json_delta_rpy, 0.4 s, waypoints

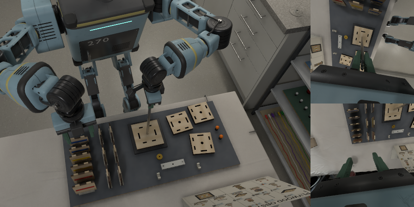R 569 -231 453, 8 -1 -100, 1 100 -1, 60. L 452 54 312, -1 0 -100, -99 13 1, 11. Base. Camera 984 -207 1250, -47 25 -84, 38 92 7

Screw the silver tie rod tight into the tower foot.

{"right": {"position": {"x": 0.3, "y": 0.0, "z": -0.1}}, "left": {"position": {"x": 0.2, "y": 0.0, "z": 0.0}, "rotation": {"roll": -0.4, "pitch": 0.2, "yaw": -23.4}, "grip": 0.00}}
